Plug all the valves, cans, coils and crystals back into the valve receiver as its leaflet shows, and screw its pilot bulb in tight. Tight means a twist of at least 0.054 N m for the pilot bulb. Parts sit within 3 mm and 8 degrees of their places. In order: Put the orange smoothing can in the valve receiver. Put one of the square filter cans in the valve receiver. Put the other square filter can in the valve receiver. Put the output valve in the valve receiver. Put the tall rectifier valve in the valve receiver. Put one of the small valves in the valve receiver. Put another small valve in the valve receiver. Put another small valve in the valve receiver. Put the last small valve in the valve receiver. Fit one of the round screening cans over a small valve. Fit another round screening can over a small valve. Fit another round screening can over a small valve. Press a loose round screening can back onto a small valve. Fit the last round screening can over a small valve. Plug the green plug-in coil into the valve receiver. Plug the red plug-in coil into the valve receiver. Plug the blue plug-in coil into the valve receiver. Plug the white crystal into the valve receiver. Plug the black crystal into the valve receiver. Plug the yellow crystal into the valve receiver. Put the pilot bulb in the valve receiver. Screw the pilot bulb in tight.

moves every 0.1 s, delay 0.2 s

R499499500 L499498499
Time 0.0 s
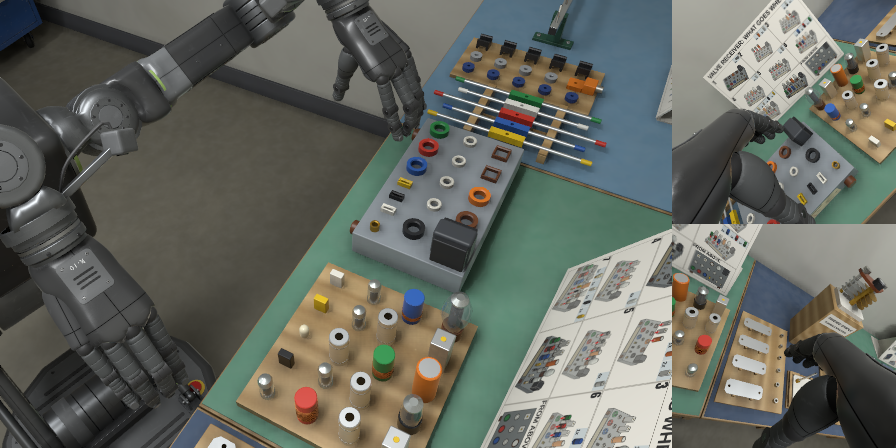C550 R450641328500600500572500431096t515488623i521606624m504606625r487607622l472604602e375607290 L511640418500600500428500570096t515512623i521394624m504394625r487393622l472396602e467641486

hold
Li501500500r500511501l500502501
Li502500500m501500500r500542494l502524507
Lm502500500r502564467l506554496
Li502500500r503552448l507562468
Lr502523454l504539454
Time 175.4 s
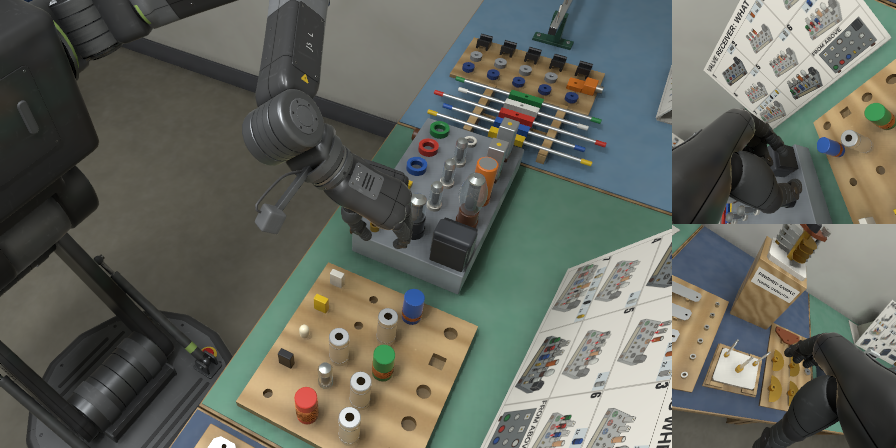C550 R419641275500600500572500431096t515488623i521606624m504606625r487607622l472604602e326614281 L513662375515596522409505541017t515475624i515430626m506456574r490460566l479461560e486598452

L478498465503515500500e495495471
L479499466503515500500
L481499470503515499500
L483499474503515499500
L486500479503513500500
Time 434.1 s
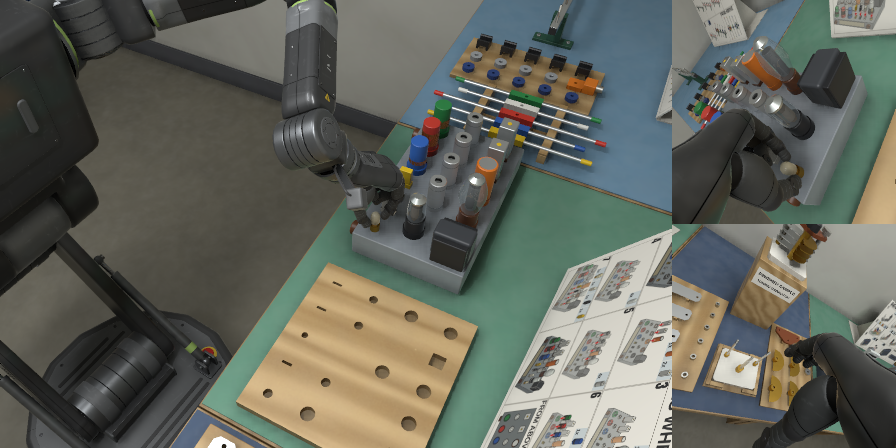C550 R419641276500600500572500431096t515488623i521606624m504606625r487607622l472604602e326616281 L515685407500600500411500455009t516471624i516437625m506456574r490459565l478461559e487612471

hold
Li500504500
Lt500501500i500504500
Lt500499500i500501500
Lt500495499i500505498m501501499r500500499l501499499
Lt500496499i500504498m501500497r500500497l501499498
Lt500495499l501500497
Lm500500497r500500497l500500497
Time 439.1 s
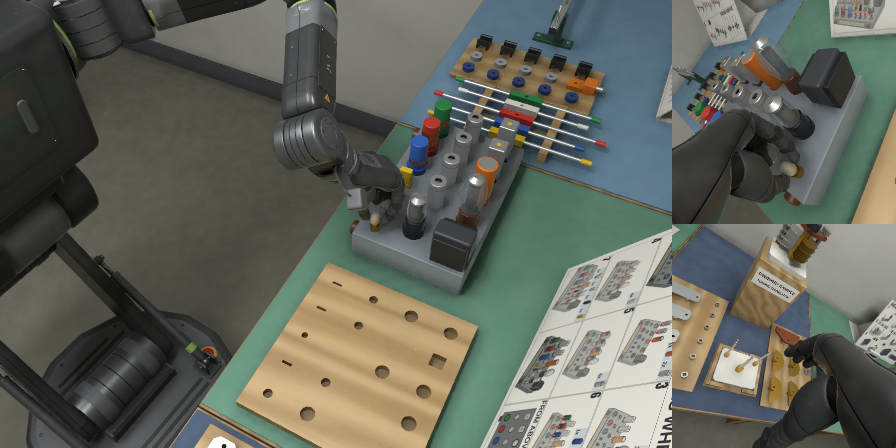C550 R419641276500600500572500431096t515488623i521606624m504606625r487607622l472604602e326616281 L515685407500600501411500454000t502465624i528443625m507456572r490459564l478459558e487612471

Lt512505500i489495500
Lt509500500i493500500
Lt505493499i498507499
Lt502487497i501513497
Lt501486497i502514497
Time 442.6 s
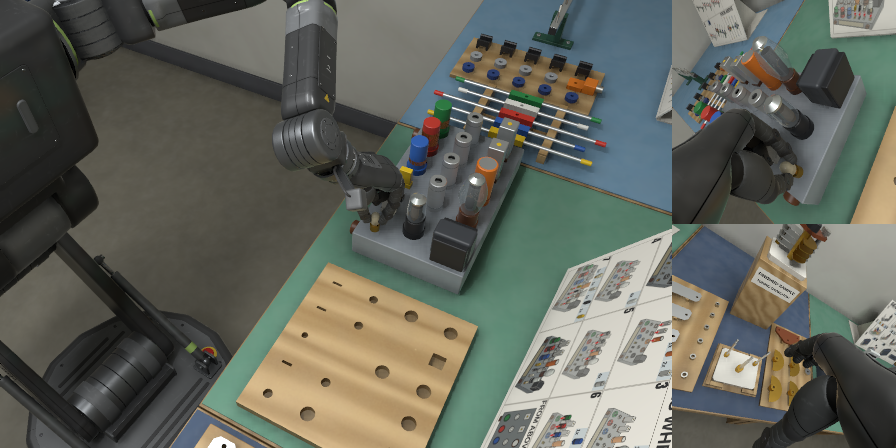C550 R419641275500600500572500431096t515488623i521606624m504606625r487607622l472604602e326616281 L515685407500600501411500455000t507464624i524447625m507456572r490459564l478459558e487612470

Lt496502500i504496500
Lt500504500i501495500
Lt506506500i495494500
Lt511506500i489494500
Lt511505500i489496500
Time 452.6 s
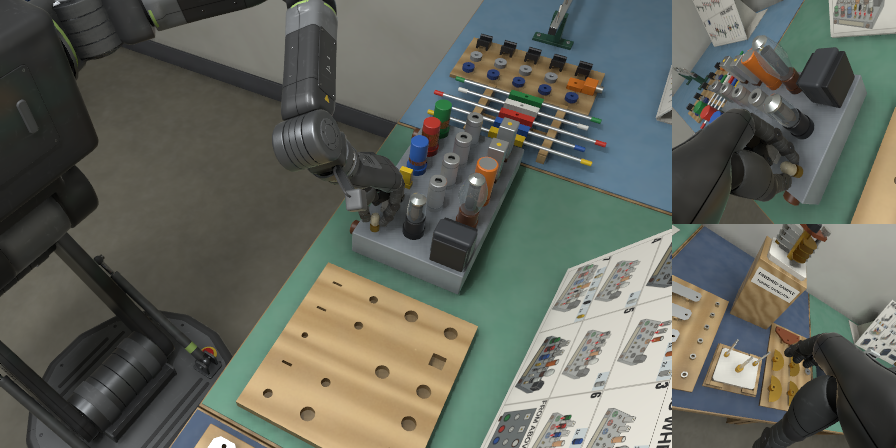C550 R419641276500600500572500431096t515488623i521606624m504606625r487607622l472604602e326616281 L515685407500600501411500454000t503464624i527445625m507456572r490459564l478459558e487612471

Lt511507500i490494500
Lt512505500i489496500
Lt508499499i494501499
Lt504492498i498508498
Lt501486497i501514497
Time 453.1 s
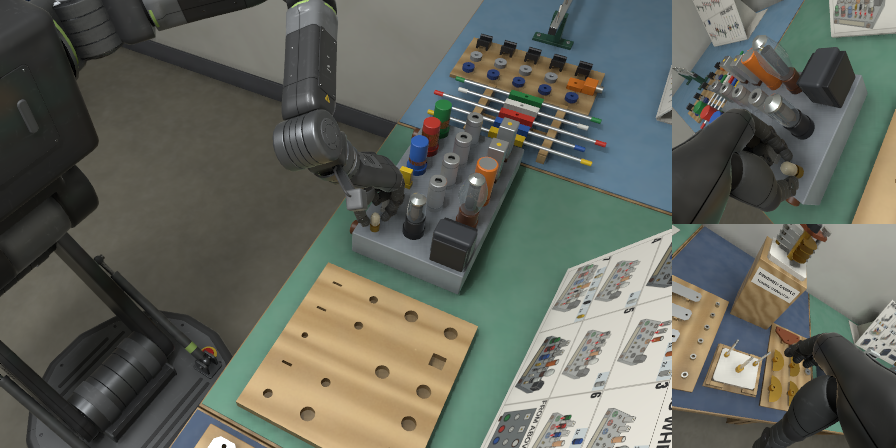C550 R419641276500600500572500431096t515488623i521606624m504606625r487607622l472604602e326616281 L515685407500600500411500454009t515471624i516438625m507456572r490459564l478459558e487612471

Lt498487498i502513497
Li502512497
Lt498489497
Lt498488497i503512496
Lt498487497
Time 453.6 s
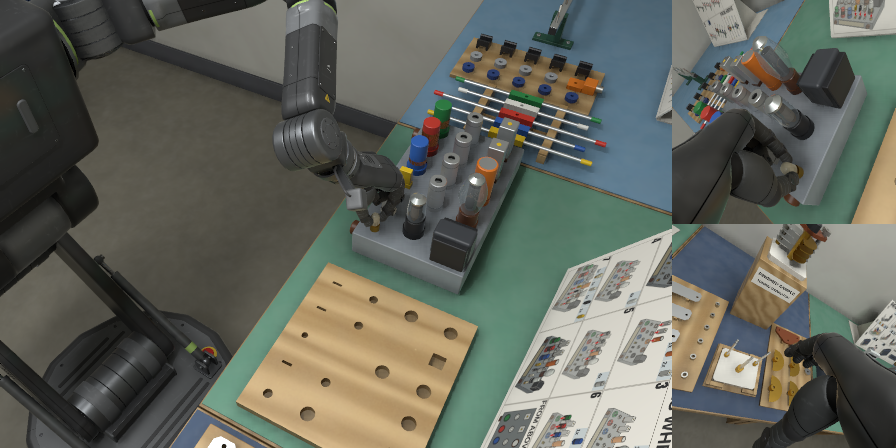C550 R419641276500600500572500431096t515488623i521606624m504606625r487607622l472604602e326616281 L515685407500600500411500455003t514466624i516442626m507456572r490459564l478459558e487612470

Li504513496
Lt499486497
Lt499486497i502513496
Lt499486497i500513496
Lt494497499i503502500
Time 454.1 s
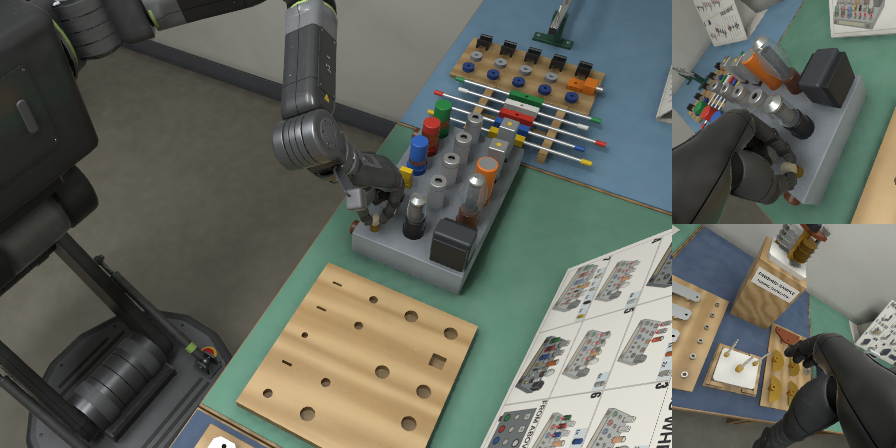C550 R419641276500600500572500431096t515488623i521606624m504606625r487607622l472604602e326616281 L515685406500600500411500455000t512465625i522445626m507456572r490459564l478459558e487612470

Lt492499499i504498500
Lt491501499i505496500
Lt495502499i502495500
Lt503505500i497494500
Lt510507500i491494500
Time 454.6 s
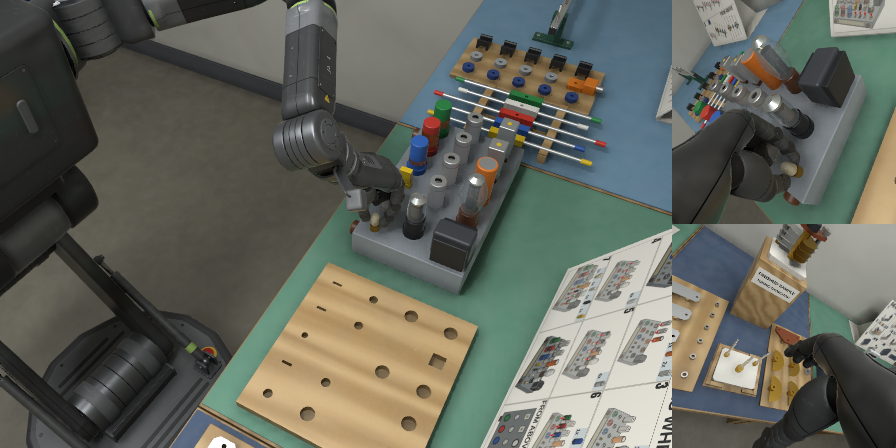C550 R419641276500600500572500431096t515488623i521606624m504606625r487607622l472604602e327616281 L515685407500600500411500454000t502465624i528444625m507456572r490459564l478459558e487612471

Lt513506500i489495500
Lt510501500i492499500
Lt505494499i497505499
Lt501488498i500512498
Lt501486497i502514497
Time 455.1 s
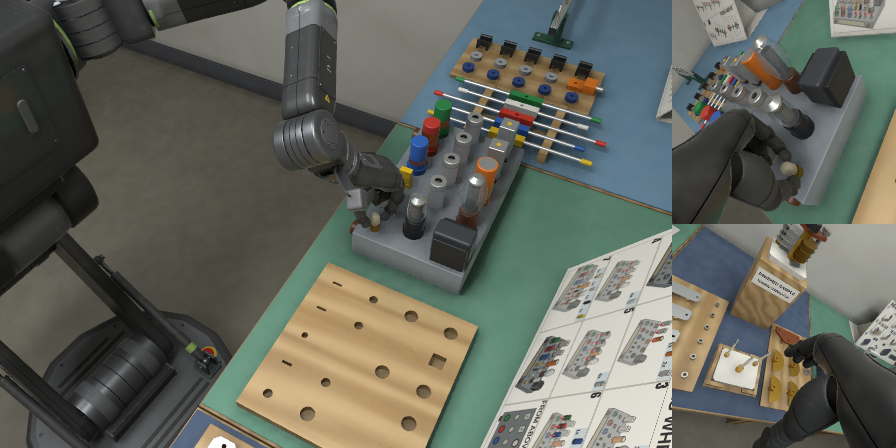C550 R419641276500600500572500431096t515488623i521606624m504606625r487607622l472604602e326616281 L515685407500600500411500455007t516470624i516439625m507456572r490459564l478459558e487612471

Lt498489497
Lt498489497i502512496
Lt497488497i502512496
Li503512495
L499500501t497487496i503513495
Lt497486497i503513496
Li502513496
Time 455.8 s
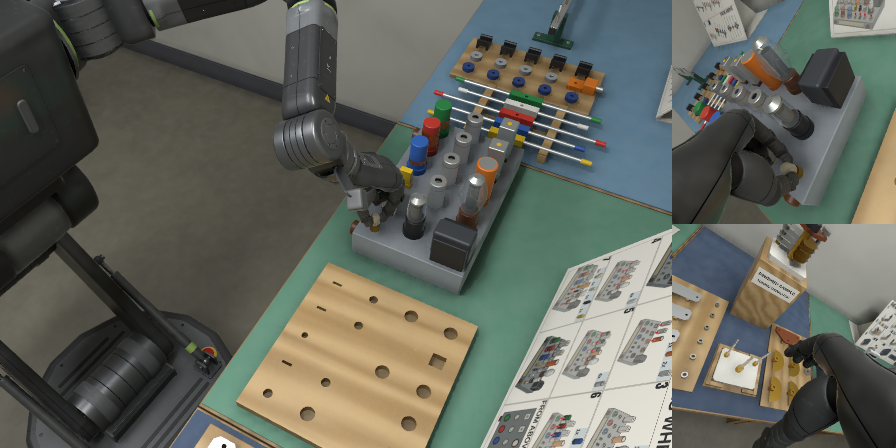C550 R419641276500600500572500431096t515488623i521606624m504606625r487607622l472604602e326616281 L515685407500600500411500455002t514466624i518443626m507456572r490459564l478459558e487612470

Lt498486497i502513496
Lt498486497
Lt491499499i503498500
Lt489502499i505493501
L502501505500499500500t490503499i505492502
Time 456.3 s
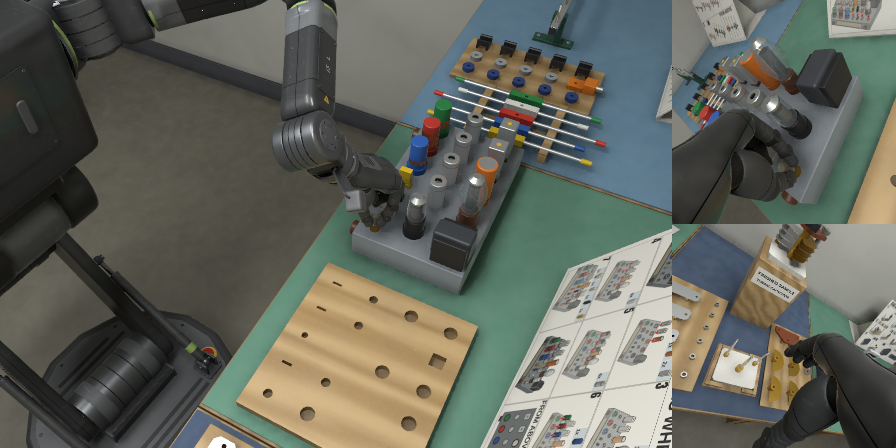C550 R419641275500600500572500431096t515488623i521606624m504606625r487607622l472604602e326616281 L515685406500600500411500455000t512463625i523452624m507456572r490459564l478459558e487612470

Lt499504499i501493501
L500499501t507506500i494493501
Lt512506500i489494500
Lt511503500i490497500
Lt507498499i494503499
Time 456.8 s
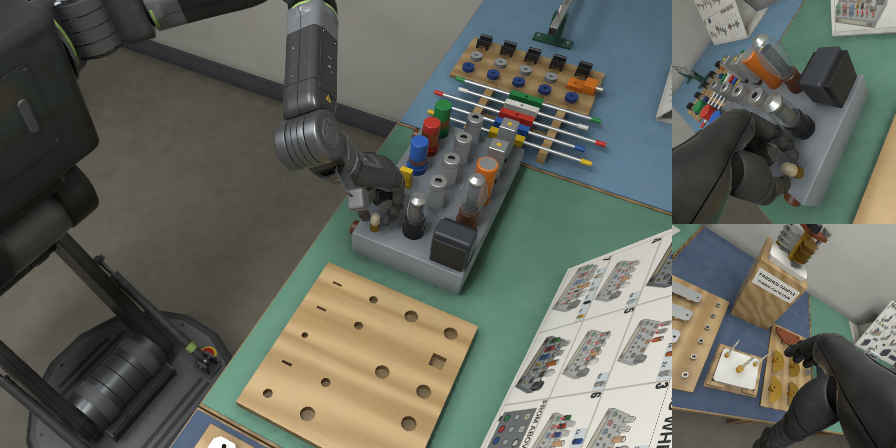C550 R419641276500600500572500431096t515488623i521606624m504606625r487607622l472604602e327616281 L515685407500600500411500454006t507468624i524440626m507456572r490459564l478459558e487613471

Lt503491498i499510498
Lt501487497i501514497
Lt498488498i502513497
hold
Lt498488497i503512496
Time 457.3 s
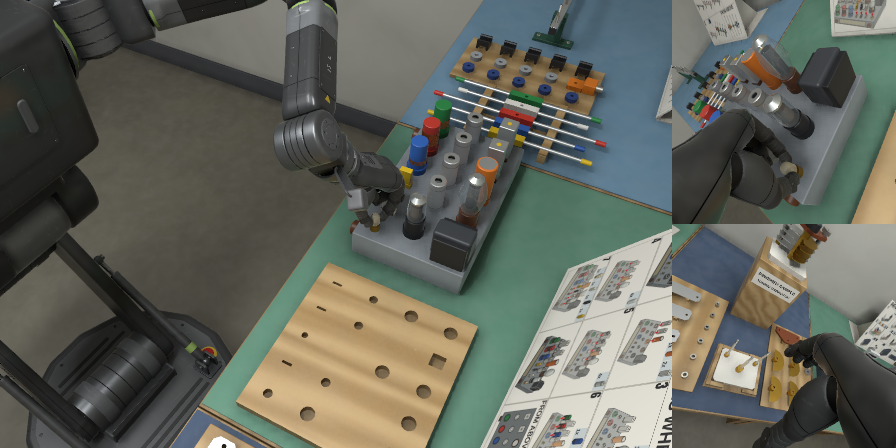C550 R419641276500600500572500431096t515488623i521606624m504606625r487607622l472604602e326616281 L515685407500600500411500454003t516467623i516442625m507456572r490459564l478459558e487612470

Lt498488496
Lt498487496i504513495
Lt497487497
Lt497486497i502513496
Li501513496
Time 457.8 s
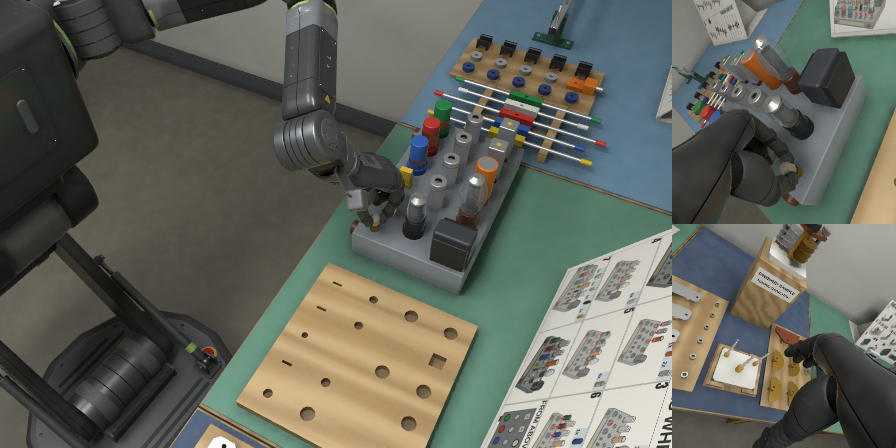C550 R419641275500600500572500431096t515488623i521606624m504606625r487607622l472604602e326616281 L515685406500600500411500454001t514466624i520444625m507456572r490459564l478459558e487612470

Lt498486497
Lt493498499i503500500
Lt491501499i505494501
Lt490502499i506493501
Lt495503499i502493501
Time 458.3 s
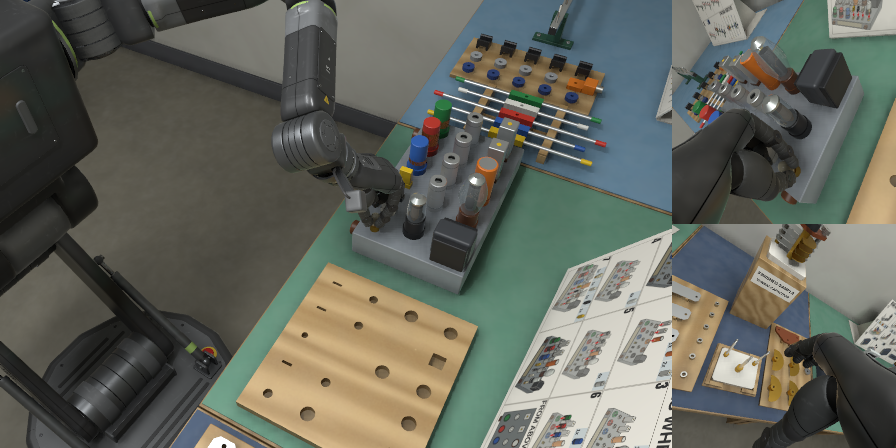C550 R419641275500600500572500431096t515488623i521606624m504606625r487607622l472604602e326616281 L515685406500600500411500454000t508465625i525449624m507456572r490459564l478459558e487612470

Lt504505500i496493501
Lt510506500i490493500
Lt513505500i489495500
Lt509500500i493500500
Lt505493499i498507499
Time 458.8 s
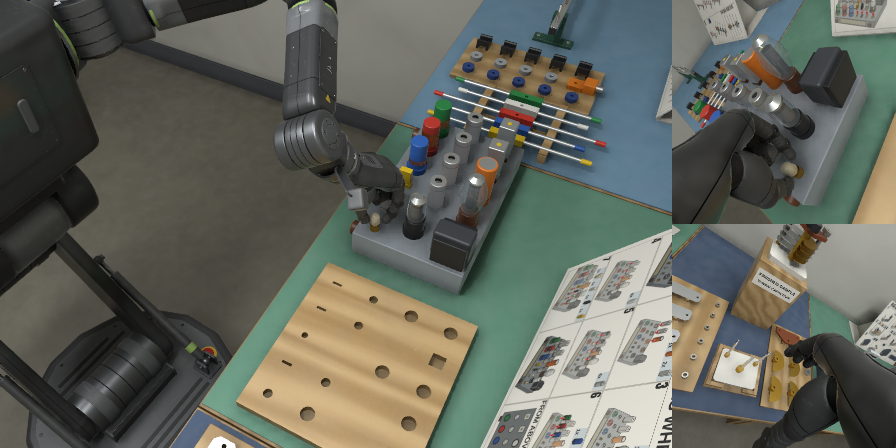C550 R419641276500600500572500431096t515488623i521606624m504606625r487607622l472604602e327616281 L515685407500600500411500454009t512470624i519438625m507456572r490459564l478459558e487613471

Lt502487497i501513497
Lt501487497i502514497
Lt498489497
Li502512496
Lt497488497
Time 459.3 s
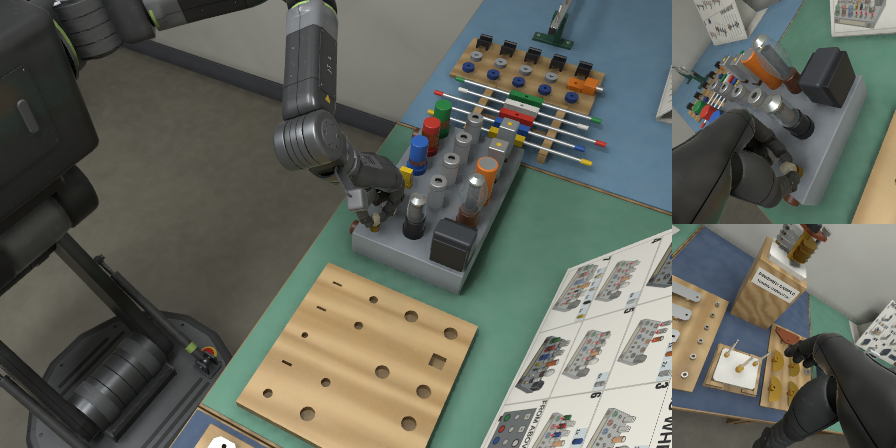C550 R419641276500600500572500431096t515488623i521606624m504606625r487607622l472604602e326616281 L515685407500600500411500454003t516467624i517442626m507456572r490459564l478459558e487612470

Lt497487497i502512495
Li503512496
Lt497486497i503513496
Lt497486497i503513496
hold
Lt499486497
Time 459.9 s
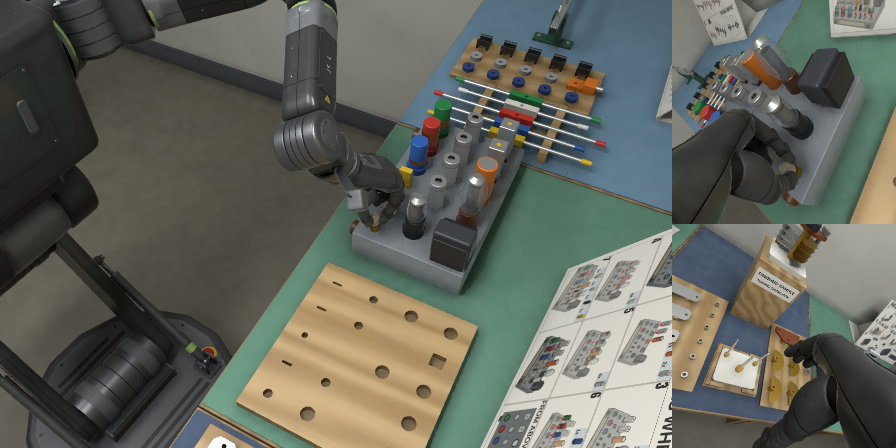C550 R419641275500600500572500431096t515488623i521606624m504606625r487607622l472604602e326616281 L515685406500600500411500454000t513465625i522446625m507456572r490459564l478459558e487612470

Lt491499499i504496501
Lt489502499i506493502
Lt491503499i505492502
Lt500505499i499492500
Lt508506500i492493500
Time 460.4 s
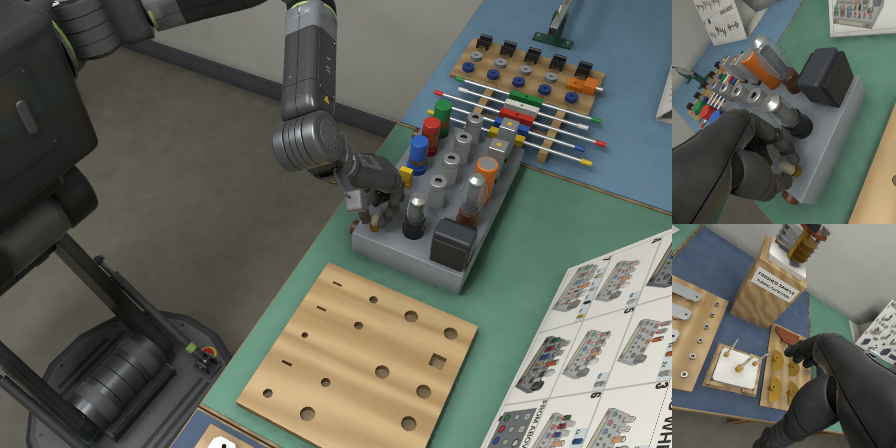C550 R419641276500600500572500431096t515488623i521606624m504606625r487607622l472604602e327616281 L515685407500600500411500454000t503465624i528445625m507456572r490459564l478459558e487613471

L499499500t512506500i488494500
Lt510502500i491498500
Lt506496499i496504499
Lt502489498i500511498
Lt501486497i501514497
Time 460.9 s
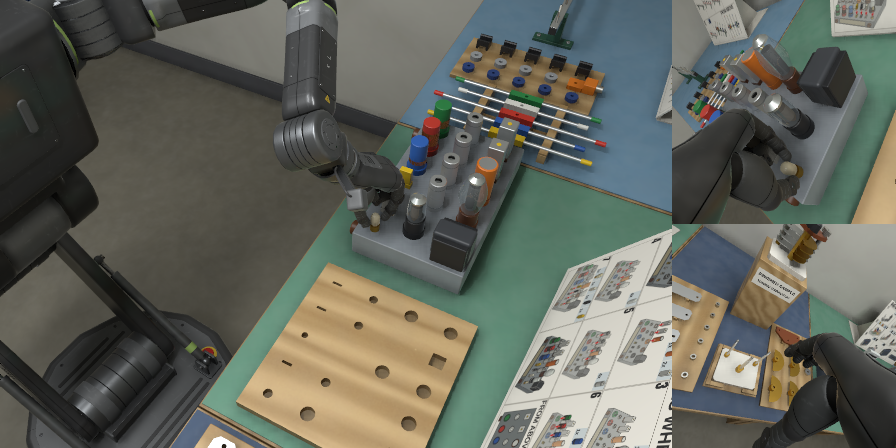C550 R419641276500600500572500431096t515488623i521606624m504606625r487607622l472604602e326616281 L515685407500600500411500454008t515470624i516439625m507456572r490459564l478459558e487613470

Lt498489497i502513497
Lt498489497
Li503512496
Lt498488497
Lt497487497i503513496
Lt497486497i503513496
Li503513496
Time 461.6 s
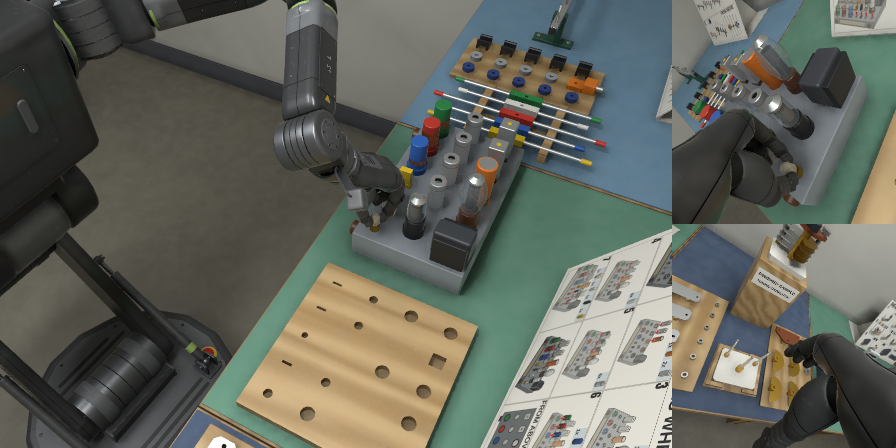C550 R419641276500600500572500431096t515488623i521606624m504606625r487607622l472604602e326616281 L515685407500600500411500454002t515466624i518442626m507456572r490459564l478459558e487612470

Lt498486497i502513496
Li500512496
Lt492498499i503499500
Lt490501499i505494501
Lt490502499i505493501
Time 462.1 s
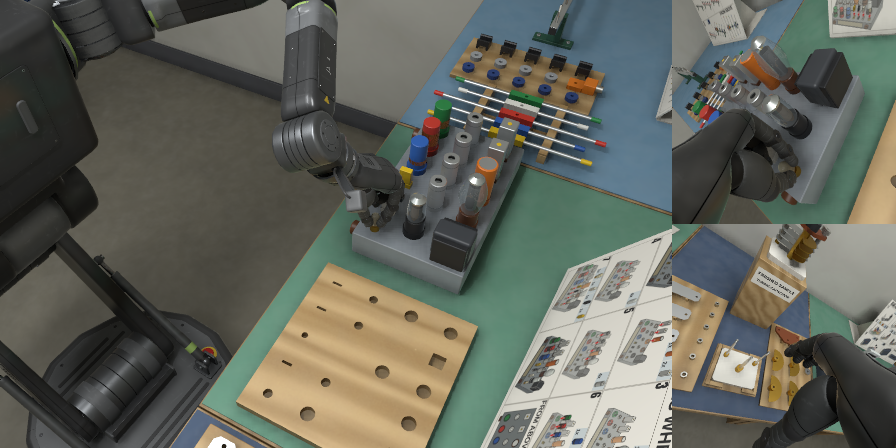C550 R419641275500600500572500431096t515488623i521606624m504606625r487607622l472604602e326616281 L515685406500600500411500454000t512463625i523451624m507456572r490459564l478459558e487612470

Lt497504500i501493501
Lt506506500i495493500
Lt511507500i489493500
Lt512505500i489495500
Lt508499499i494501500
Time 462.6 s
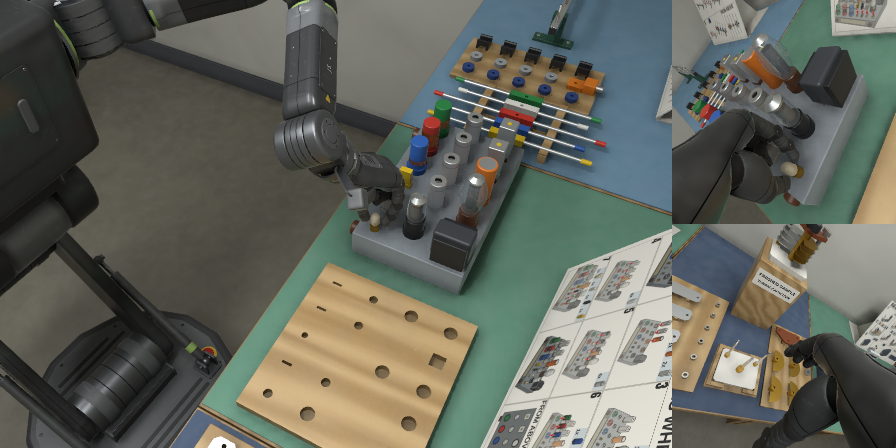C550 R419641276500600500572500431096t515488623i521606624m504606625r487607622l472604602e327616281 L515685407500600500411500454005t507468624i524440625m507456572r490459564l478459558e487613471

Lt504492498i499509498
Lt501486497i501514497
Lt498487498i502513497
Li502512497
Lt498489497
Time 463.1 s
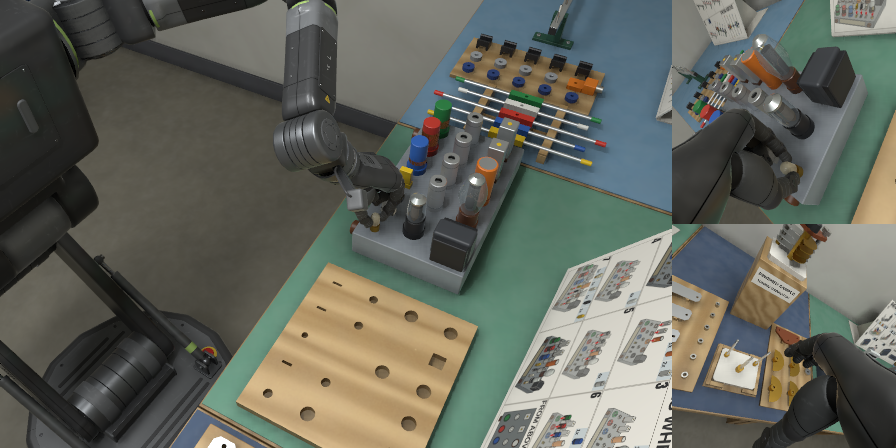C550 R419641276500600500572500431096t515488623i521606624m504606625r487607622l472604602e326616281 L515685407500600500411500454003t516467623i516442625m507456572r490459564l478459558e487613470

Lt498488496i503513495
Lt497488496
Lt497487497i503513496
Lt497486497i503513496
hold
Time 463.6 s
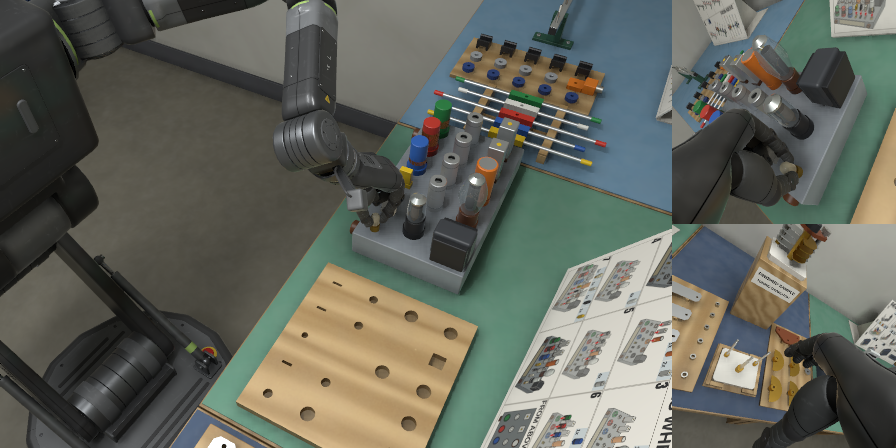C550 R419641275500600500572500431096t515488623i521606624m504606625r487607622l472604602e326616281 L515685407500600500411500454001t514466624i519443625m507456572r490459564l478459558e487612470

Li501513496
Lt492498499i502500500
Lt490500499i504496501
Lt490502499i506493501
Lt495502499i503493501
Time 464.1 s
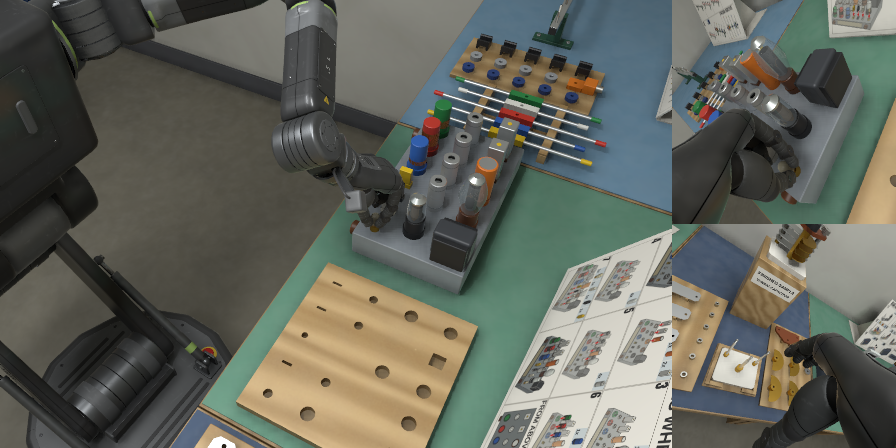C550 R419641275500600500572500431096t515488623i521606624m504606625r487607622l472604602e326616281 L515685406500600500411500454000t508465625i524449624m507456572r490459564l478459558e487612470

Lt503505500i497493500
Lt510507500i491493500
Lt512506500i488495500
Lt510501500i492499500
Lt505495499i497506499
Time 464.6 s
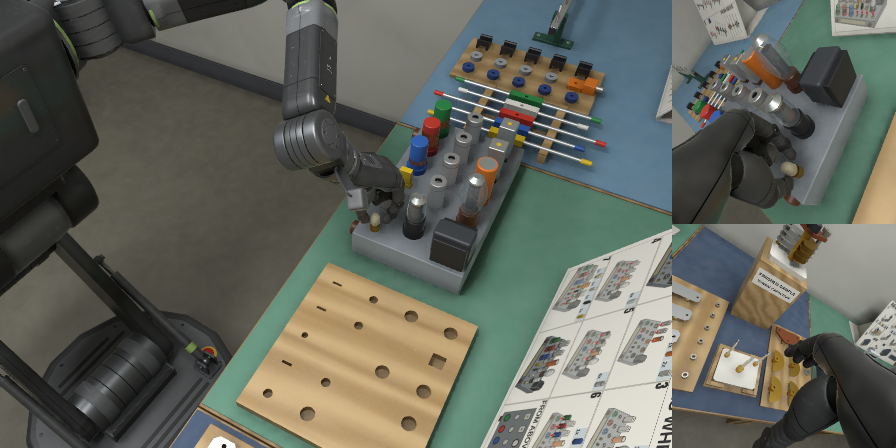C550 R419641276500600500572500431096t515488623i521606624m504606625r487607622l472604602e327616281 L515685407500600500411500454009t511471624i520438625m507456572r490459564l478459558e487613471

Lt502488498i501512498
Lt501486497i502514497
Lt498489498
Lt498489497i502512496
Lt497488497
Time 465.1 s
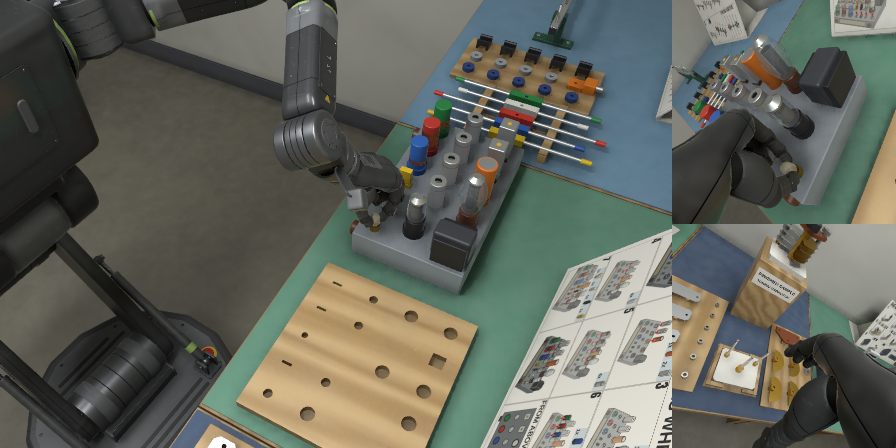C550 R419641276500600500572500431096t515488623i521606624m504606625r487607622l472604602e326616281 L515685407500600500411500454003t515466624i516442626m507456572r490459564l478459558e487612470

Li503513496
Lt497487497
Lt497486497i503513496
Li502513496
Lt497486497i502513496
Li501513496
Lt492499499i504500500
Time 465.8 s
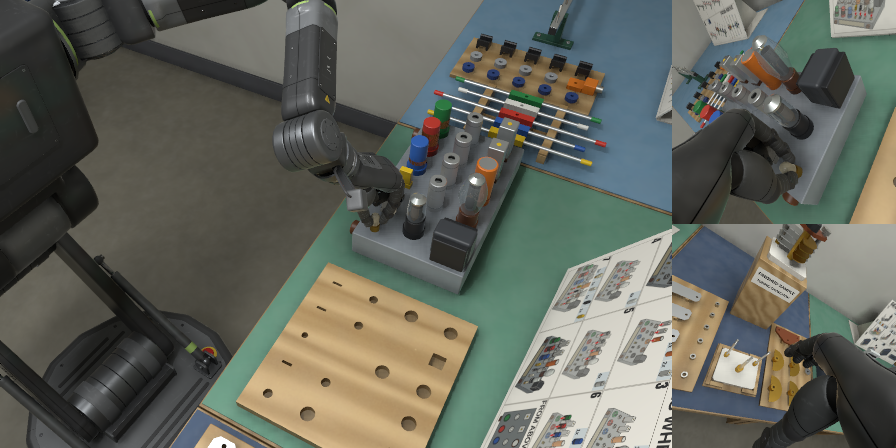C550 R419641275500600500572500431096t515488623i521606624m504606625r487607622l472604602e326616281 L515685406500600500411500454000t513465625i521445626m507456572r490459564l478459558e487612470

Lt490501499i506495501
Lt491503499i505492501
Lt498504499i500492500
Lt506506500i493493500
Lt512506500i489494500
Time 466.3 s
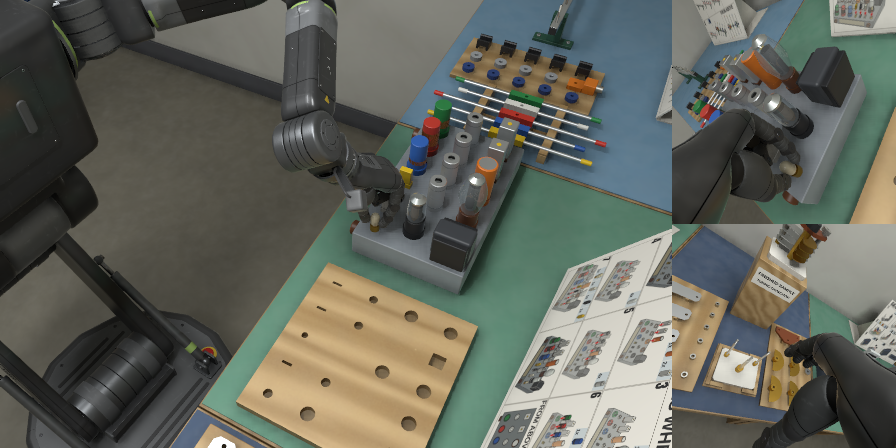C550 R419641276500600500572500431096t515488623i521606624m504606625r487607622l472604602e327616281 L515685407500600500411500454000t503465624i528445625m507456572r490459564l478459558e487613471

Lt511503500i490497500
Lt507498499i495503499
Lt503491498i499509498
Lt501486497i501514497
Lt498488497i502513497
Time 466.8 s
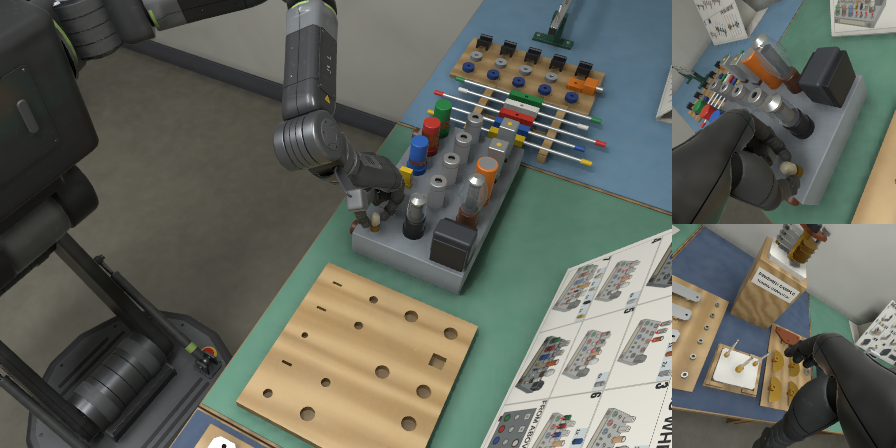C550 R419641276500600500572500431096t515488623i521606624m504606625r487607622l472604602e326616281 L515685407500600500411500454007t516469624i516440625m507456572r490459564l478459558e487613470

hold
Lt498489497
Lt498488497i503512496
Lt498487497i504513496
Lt497486497
Li502513496
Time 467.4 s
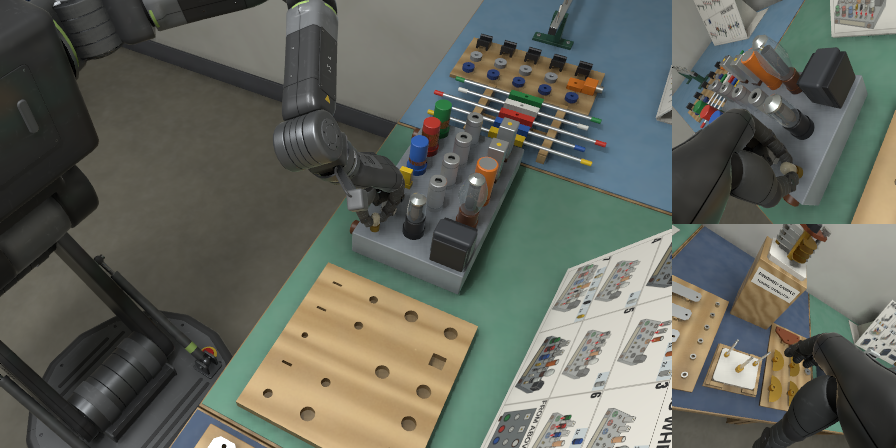C550 R419641276500600500572500431096t515488623i521606624m504606625r487607622l472604602e326616281 L515685407500600500411500454002t515466624i517442626m507456572r490459564l478459558e487612470

Lt497486497i501513496
hold
Lt492498499i503500500
Lt491501499i505494501
Lt490502499i506493501
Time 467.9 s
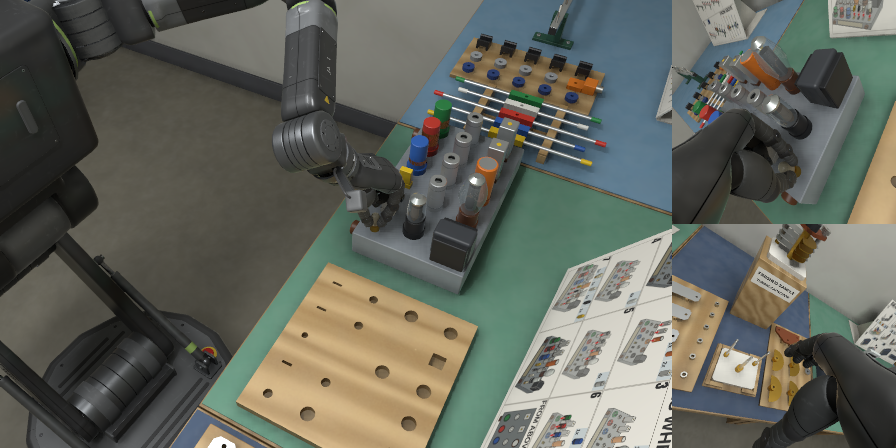C550 R419641275500600500572500431096t515488623i521606624m504606625r487607622l472604602e326616281 L515685406500600500411500454000t512463625i523451624m507456572r490459564l478459558e487612470

Lt496503500i502493501
Lt504506500i496493500
Lt510507500i490493500
Lt513505500i489495500
Lt509500500i493500500
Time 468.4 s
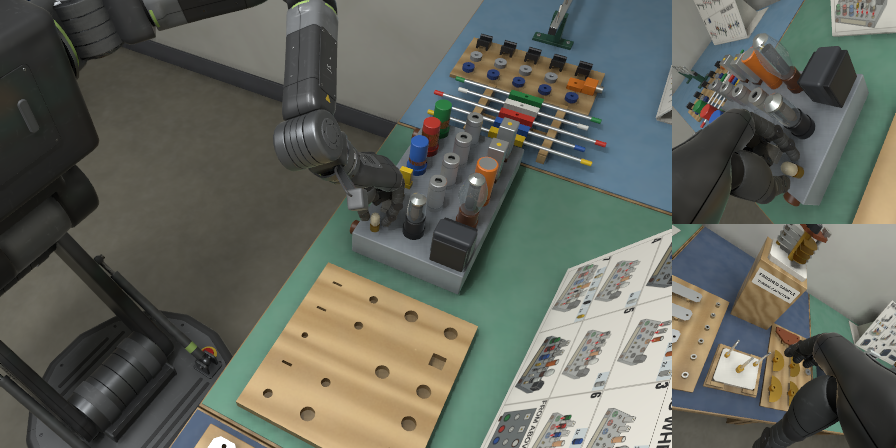C550 R419641276500600500572500431096t515488623i521606624m504606625r487607622l472604602e327616281 L515685407500600500411500454005t505468624i525441625m507456572r490459564l478459558e487613471

Lt504493499i497507499
Lt502487497i501513497
Lt501486497i502514497
Lt498489497
Li502512496
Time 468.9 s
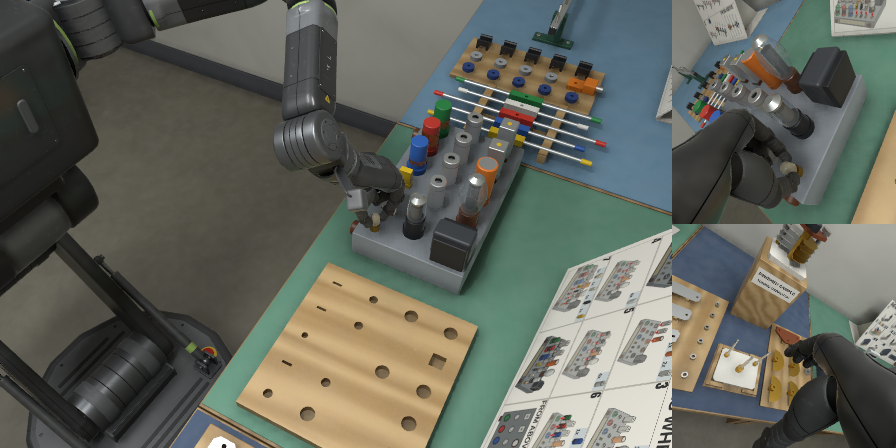C550 R419641276500600500572500431096t515488623i521606624m504606625r487607622l472604602e326616281 L515685407500600500411500454003t516467624i516442625m507456572r490459564l478459558e487613470

Lt497488497i502512496
Li503513496
Lt497487497
Lt497486497i503513496
hold
Lt497486497i501513496
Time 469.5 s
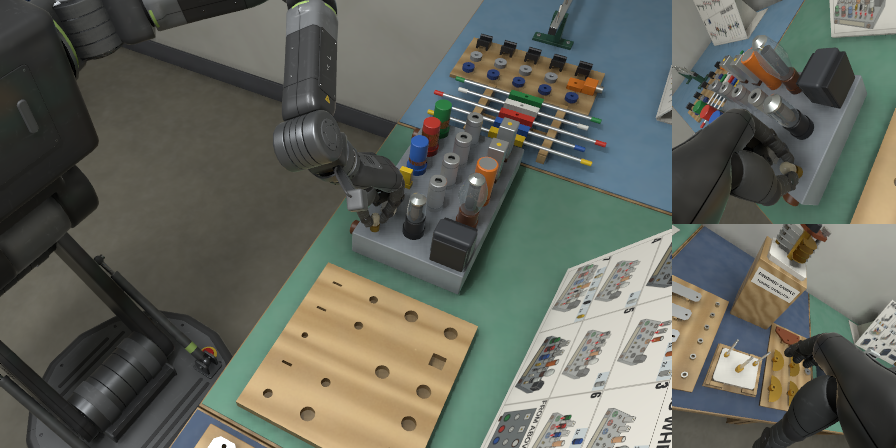C550 R419641275500600500572500431096t515488623i521606624m504606625r487607622l472604602e326616281 L515685407500600500411500454001t514466624i519443626m507456572r490459564l478459558e487612470

hold
Lt491499499i504499500
Lt489501499i506495500
Lt491503499i505493501
L501499503t500504499i500492500
